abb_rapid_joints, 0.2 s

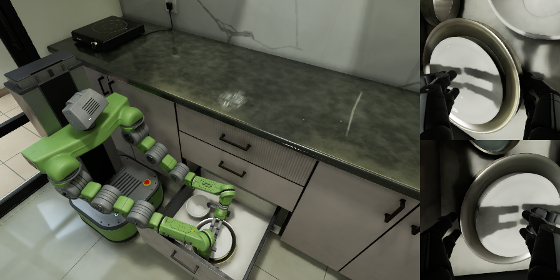R joints -14 70 -3 19 158 104 60, 676 -3 197, -5 17 -98, -19 97 18, 116, tips 18 -66 147, 18 65 147, -18 65 147, -18 -66 147. L joints 4 45 1 55 157 129 53, 646 144 180, -2 -39 -92, -15 91 -38, 119, tips 18 68 146, 18 -68 147, -18 -67 147, -18 71 148. Torso joints 14. Camera 943 -399 1515, -37 59 -71, 85 53 0
T_ROB_R: MoveAbsJ [-14.0,69.6,-3.4,19.2,157.6,103.9,59.7], vmax, fine, tool0;
T_ROB_R: g_MoveTo 115.5;
T_ROB_R: Set_thumb [18.1,-66.2,146.8];
T_ROB_R: Set_index [18.4,65.3,146.7];
T_ROB_R: Set_middle [-18.4,65.2,146.7];
T_ROB_R: Set_ring [-18.4,-66.0,146.5];
T_ROB_L: MoveAbsJ [4.4,44.8,1.1,55.3,157.0,129.0,52.8], vmax, fine, tool0;
T_ROB_L: g_MoveTo 119.4;
T_ROB_L: Set_thumb [18.3,67.6,146.3];
T_ROB_L: Set_index [18.4,-67.8,146.7];
T_ROB_L: Set_middle [-18.4,-67.1,146.8];
T_ROB_L: Set_ring [-18.4,70.7,148.1];
Set_torso [14.1];

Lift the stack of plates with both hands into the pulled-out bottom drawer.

T_ROB_R: MoveAbsJ [-14.1,68.3,-1.6,19.3,155.7,104.6,59.7], vmax, fine, tool0;
T_ROB_R: g_MoveTo 119.8;
T_ROB_R: Set_thumb [18.3,-67.4,146.6];
T_ROB_R: Set_index [18.4,67.4,146.2];
T_ROB_R: Set_middle [-18.4,68.2,146.7];
T_ROB_R: Set_ring [-18.4,-67.4,146.2];
T_ROB_L: MoveAbsJ [4.5,44.9,1.3,55.2,156.1,129.7,52.4], vmax, fine, tool0;
T_ROB_L: g_MoveTo 121.2;
T_ROB_L: Set_thumb [18.3,68.6,146.1];
T_ROB_L: Set_index [18.4,-68.7,146.5];
T_ROB_L: Set_middle [-18.4,-68.8,146.8];
T_ROB_L: Set_ring [-18.4,75.7,146.1];
